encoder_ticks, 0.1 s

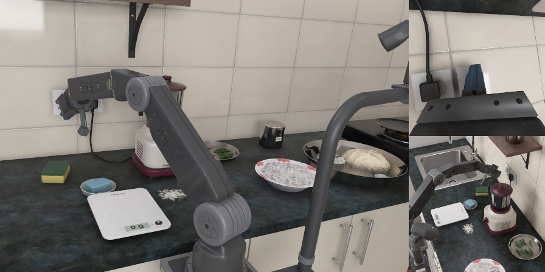R joints -20 46 60 0 22 0, 681 202 172, 74 28 -62, -35 94 0, 0. Camera -583 371 551, 83 -45 -33, -44 -89 8
1816,2567,2731,2049,2304,2045,0

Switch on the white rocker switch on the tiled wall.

1823,2587,2704,2056,2289,2039,0
